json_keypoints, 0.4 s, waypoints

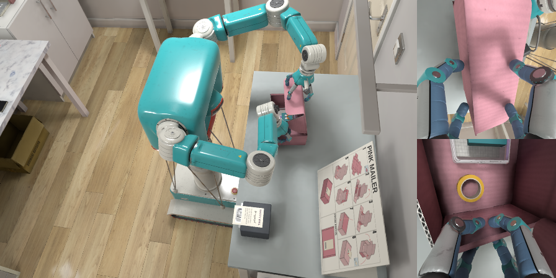R 432 -18 862, 38 6 -92, 74 -62 27, 10, tips 0 -12 122, 13 0 122, 0 11 122, -12 0 123. L 456 116 1017, -18 -3 -98, -58 -80 13, 87, tips 0 50 123, 49 0 124, 0 -50 123, -51 0 123. Base. Camera 425 -821 2160, -21 49 -85, 97 21 -12
{"right": {"points": [386.3, -25.6, 972.1, 421.4, -9.2, 857.5, 443.6, -27.7, 865.6], "thumb": [0.0, -11.9, 122.4], "index": [13.0, 0.0, 122.3], "middle": [0.0, 11.5, 121.9], "ring": [-11.5, 0.0, 122.7]}, "left": {"points": [478.5, 119.3, 1135.2, 425.6, 73.0, 1024.3, 487.3, 158.7, 1010.3], "thumb": [0.0, 50.1, 123.2], "index": [49.5, 0.0, 123.6], "middle": [0.0, -49.8, 123.2], "ring": [-51.2, 0.0, 122.6]}, "base": [0.0, 0.0, 0.000]}

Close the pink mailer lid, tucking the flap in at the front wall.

{"right": {"points": [387.3, -26.3, 969.9, 425.3, -12.9, 856.4, 440.2, -25.4, 861.7], "thumb": [0.0, -1.9, 116.4], "index": [-3.0, 0.0, 112.8], "middle": [0.5, -3.0, 112.9], "ring": [4.5, 0.0, 113.2]}, "left": {"points": [512.5, 128.9, 1102.3, 436.6, 84.2, 1008.6, 485.4, 157.6, 979.9], "thumb": [0.0, 46.1, 123.2], "index": [48.2, 0.0, 123.6], "middle": [0.0, -47.9, 123.1], "ring": [-48.1, 0.0, 123.6]}, "base": [-0.1, 0.0, 0.000]}
